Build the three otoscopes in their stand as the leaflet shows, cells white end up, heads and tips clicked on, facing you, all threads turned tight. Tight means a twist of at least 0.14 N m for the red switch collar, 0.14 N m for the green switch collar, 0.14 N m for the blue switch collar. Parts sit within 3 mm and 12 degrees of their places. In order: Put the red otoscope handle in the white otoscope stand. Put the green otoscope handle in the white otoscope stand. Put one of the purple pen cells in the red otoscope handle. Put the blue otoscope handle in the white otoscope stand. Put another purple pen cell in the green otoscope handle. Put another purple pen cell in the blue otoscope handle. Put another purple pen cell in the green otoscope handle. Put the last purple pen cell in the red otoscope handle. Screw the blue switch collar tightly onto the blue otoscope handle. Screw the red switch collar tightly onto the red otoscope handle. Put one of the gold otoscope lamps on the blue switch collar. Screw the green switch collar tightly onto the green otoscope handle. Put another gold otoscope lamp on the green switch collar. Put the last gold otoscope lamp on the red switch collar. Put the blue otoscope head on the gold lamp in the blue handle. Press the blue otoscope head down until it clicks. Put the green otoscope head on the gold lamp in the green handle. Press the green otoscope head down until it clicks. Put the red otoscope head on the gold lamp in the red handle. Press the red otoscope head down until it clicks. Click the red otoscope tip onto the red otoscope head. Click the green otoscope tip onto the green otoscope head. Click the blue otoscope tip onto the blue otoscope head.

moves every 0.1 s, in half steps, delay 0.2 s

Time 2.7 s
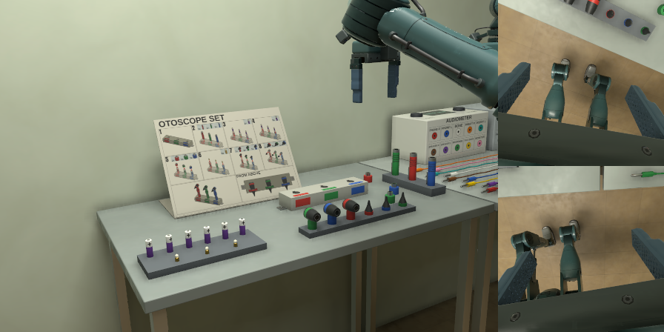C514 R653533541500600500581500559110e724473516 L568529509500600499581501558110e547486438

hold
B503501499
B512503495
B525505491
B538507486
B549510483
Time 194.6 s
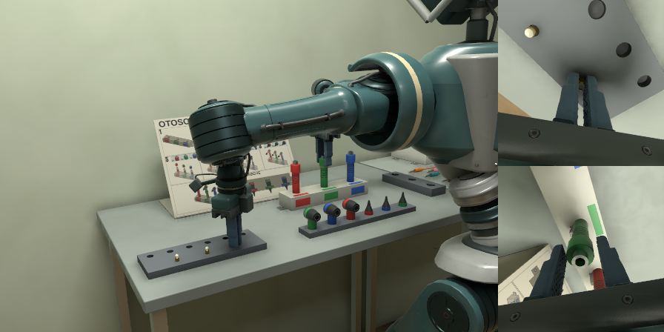C514 R549582579500600500543500410036e624530577 L484606491500600500544500590008e484528419

R502500501498386499500
R500500500500386500500
R500500500500384500500
R500500500500384500500
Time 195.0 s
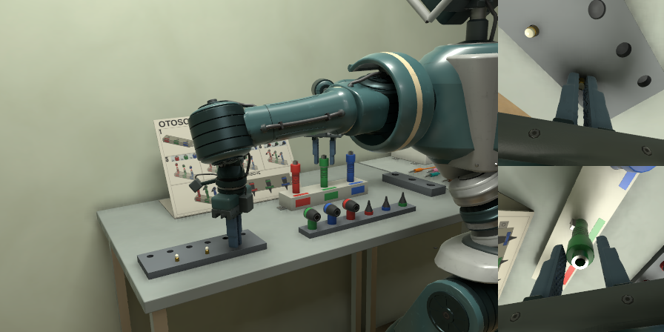C514 R549582579500600500596500471036e624529577 L484606491500600500544500590008e484528419

R500500500500384500500
R500500500500386500500
R500500500500384500500
R500500500500386500500
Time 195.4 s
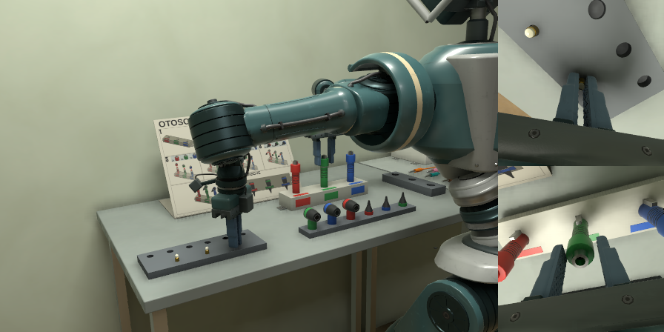C514 R549582579499600500590501543036e624528577 L484606491500600500544500590008e484528419

R500500500501394498500
R500500500501430498500
hold
hold
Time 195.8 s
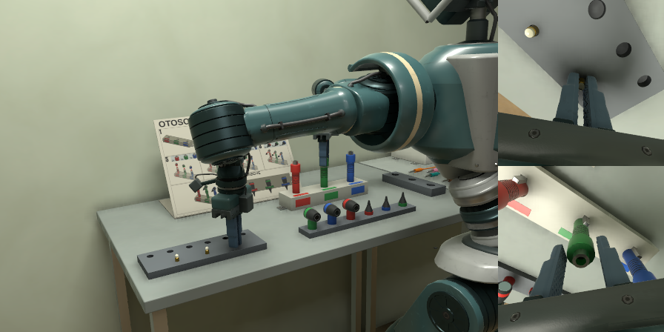C514 R549582579500600500525500597036e624527577 L484606491500600500544500590008e484528419

R499500502500500500487
hold
R500500500
hold
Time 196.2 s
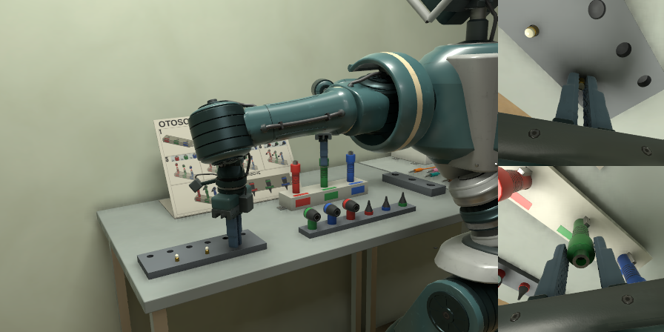C514 R549582579500600500519500598029e624527577 L484606491500600500544500590008e484528419

R500500500500508500500
R500500500500548500492
R500500500500588500500
R500500500500610500500e498512499
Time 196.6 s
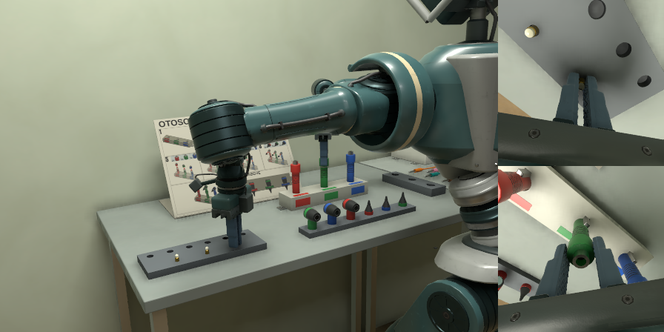C514 R549582579500600500525500597028e624527577 L484606491500600500544500590008e484528419

R500500500500614500500
R500500500502614501500
R500500500502616501500
R500500500502616501500
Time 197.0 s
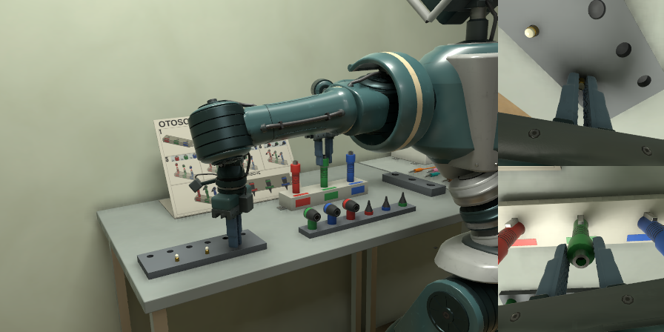C514 R549582579500600500586500551028e623529577 L484606491500600500544500590008e484527419

R502500501500616500500
R502500501500616500500
R500500500502614501500
R500500500502614501500
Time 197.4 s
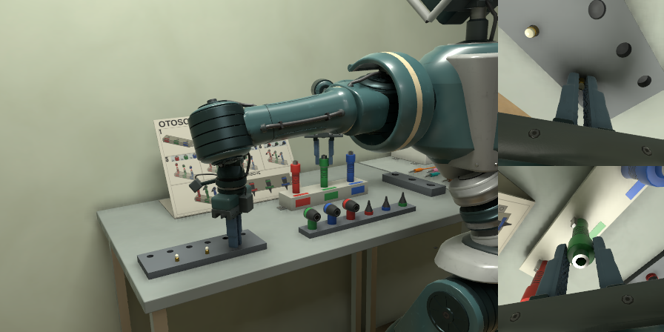C514 R549582579500600500596500471028e623529577 L484606491500600500544500590008e484527419

R500500500500614500500
R502500501500616500500
R502500501500616500500
R502500501500616500500
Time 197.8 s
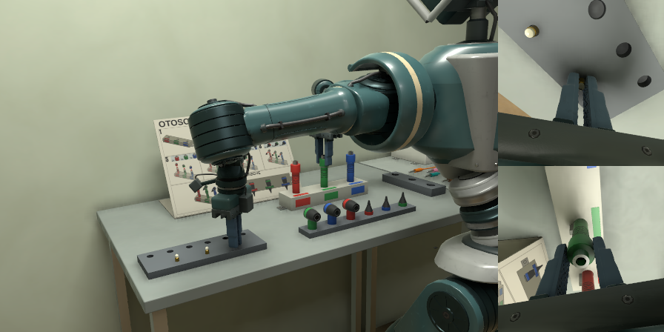C514 R549582579499600500552500415028e624530577 L484606491500600500544500590008e484527419

R500500500501616498500
R500500500501616498500
R500500500500614500500
R502500501500614500500
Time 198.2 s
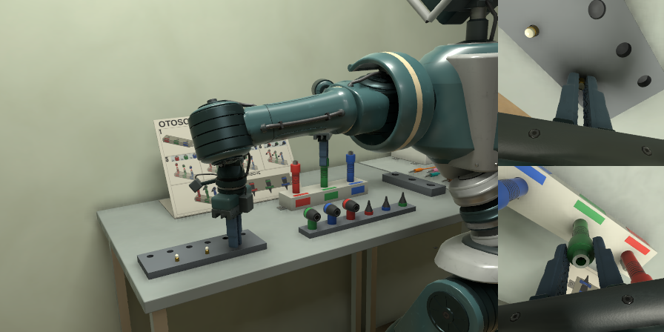C514 R549582579499600500462500408028e624531577 L484606491500600500544500590008e484527419

R502500501500614500500
R500500500501616498500
R500500500501616498500
R500500500500616500500
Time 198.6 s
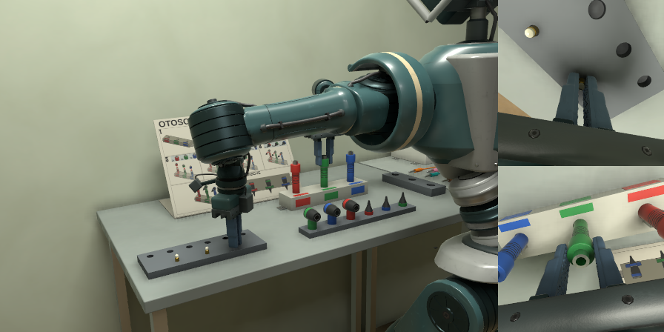C514 R549582579499600500406499466028e624532577 L484606491500600500544500590008e484527419

R501500498500616500500
R501500498500614500500
R500500500498614499500
R500500500498616499500
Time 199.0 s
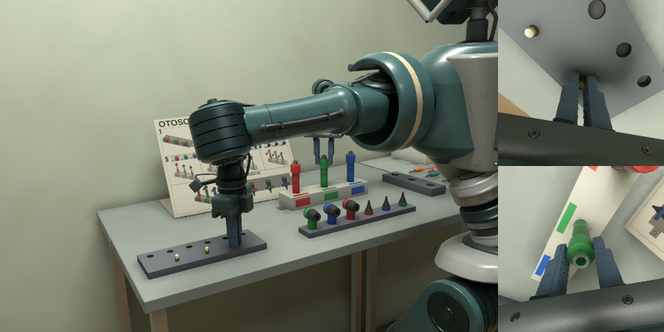C514 R549582579499600500412499547028e624534577 L484606491500600500544500590008e484527419

R500500500500608500500
R501500498500568500500
R501500498500528500500
hold
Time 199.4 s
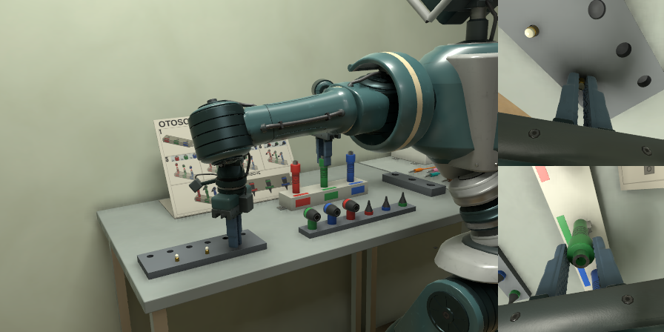C514 R549582579499600500463500593028e623535576 L484606491500600500544500590008e484527419

hold
R500500500
hold
R500500500498500499510
R500500500498500499508
hold
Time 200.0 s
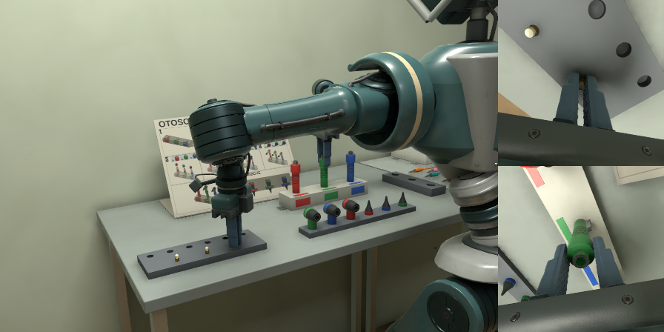C514 R549582579499600500475500597028e623536576 L484606491500600500544500590008e484527419

hold
R500500500500476500500
R500500500500434500500
R500500500500404500500
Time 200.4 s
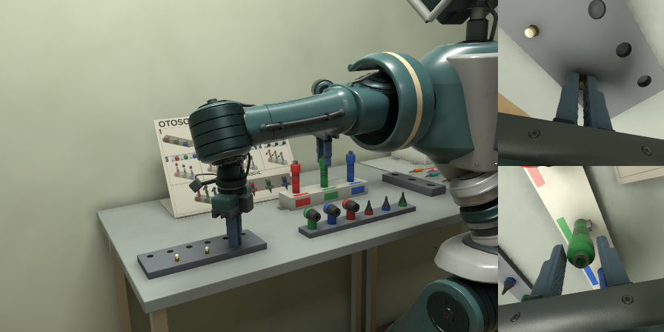C514 R549582579500600500473500596036e623536576 L484606491500600500544500590008e484527419

R500500500500396500500
R500500500500394500500
R500500500500392500500
R500500500500392500500
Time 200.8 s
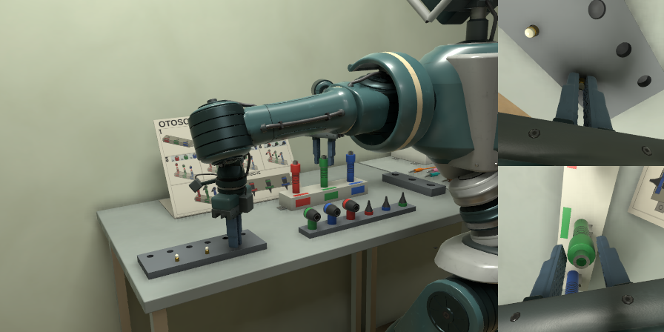C514 R549582579500600500425500566036e623534576 L484606491500600500544500590008e484527419

R500500500500394500500
R500500500500392500500
R500500500500392500500
R500500500500392500500
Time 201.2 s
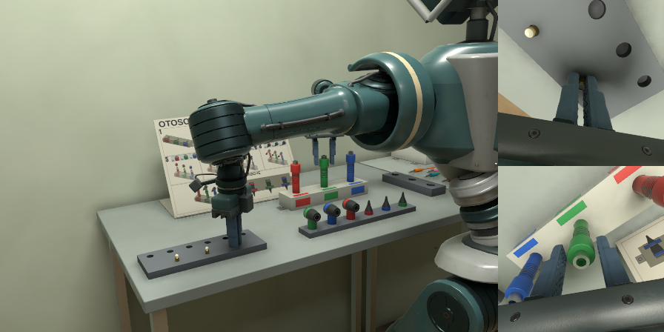C514 R549582579500600500400500495036e623533577 L484606491500600500544500590008e484527419

R500500500500392500500
R500500500500392500500
R500500500500394500500
R500500500500394500500
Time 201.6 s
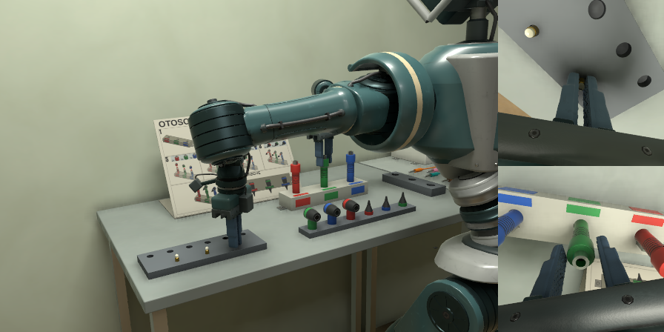C514 R549582579500600500441500420036e624531577 L484606491500600500544500590008e484527419

R500500500500394500500
R500500500500392500500
R500500500500392500500
R500500500498394499500
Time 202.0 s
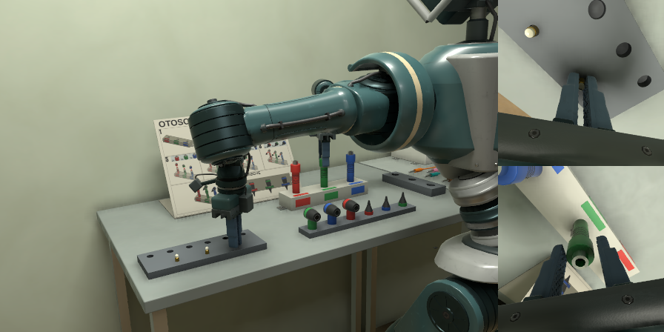C514 R549582579500600500514500401036e624530577 L484606491500600500544500590008e484527419

R502500501498392499500
R500500500500392500500
R500500500500394500500
R500500500500394500500
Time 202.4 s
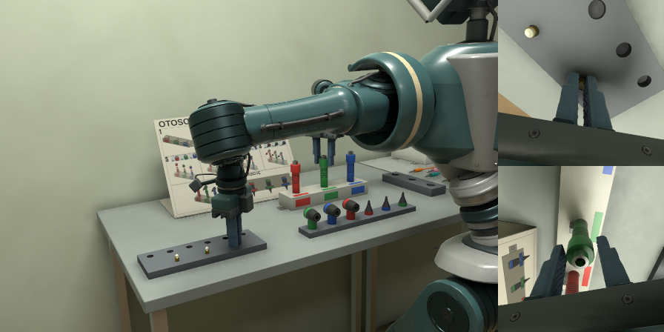C514 R549582579500600500579500439036e624529577 L484606491500600500544500590008e484527419

R500500500500392500500
R500500500500392500500
R500500500500394500500
R500500500500394500500
